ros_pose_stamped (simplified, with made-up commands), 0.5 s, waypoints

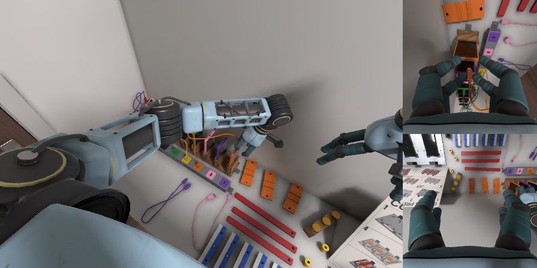R 454 -111 426, 0 0 -100, 0 100 0, 112, tips 19 -66 131, 19 66 131, -19 66 131, -19 -66 131. L 536 152 204, -1 29 -96, -100 -8 -1, 29, tips 19 23 131, 19 -23 131, -19 -13 130, -19 12 130. Base. Camera 119 42 773, 51 36 -78, 57 -82 0
right_pose: {position: {x: 0.4540, y: -0.1114, z: 0.4264}, orientation: {x: 0.000, y: -1.000, z: 0.001, w: 0.001}}
right_gripper: {position: 0.1117}
right_thumb: {thumb_x: 0.0186, thumb_y: -0.0659, thumb_z: 0.1312}
right_index: {index_x: 0.0186, index_y: 0.0657, index_z: 0.1312}
right_middle: {middle_x: -0.0186, middle_y: 0.0657, middle_z: 0.1312}
right_ring: {ring_x: -0.0186, ring_y: -0.0657, ring_z: 0.1312}
left_pose: {position: {x: 0.5359, y: 0.1520, z: 0.2036}, orientation: {x: -0.727, y: 0.671, z: 0.103, w: 0.105}}
left_gripper: {position: 0.0292}
left_thumb: {thumb_x: 0.0186, thumb_y: 0.0228, thumb_z: 0.1313}
left_index: {index_x: 0.0186, index_y: -0.0226, index_z: 0.1312}
left_middle: {middle_x: -0.0186, middle_y: -0.0126, middle_z: 0.1302}
left_ring: {ring_x: -0.0186, ring_y: 0.0123, ring_z: 0.1302}
base: {forward: 0.0000, left: 0.0000, turn_left: 0.000}

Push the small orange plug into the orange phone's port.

right_pose: {position: {x: 0.4529, y: -0.1105, z: 0.4269}, orientation: {x: 0.000, y: -1.000, z: 0.000, w: 0.001}}
left_pose: {position: {x: 0.5476, y: 0.1521, z: 0.1817}, orientation: {x: -0.723, y: 0.671, z: 0.115, w: 0.119}}
left_index: {index_x: 0.0186, index_y: -0.0226, index_z: 0.1311}
left_middle: {middle_x: -0.0201, middle_y: -0.0052, middle_z: 0.1273}
left_ring: {ring_x: -0.0196, ring_y: 0.0048, ring_z: 0.1273}
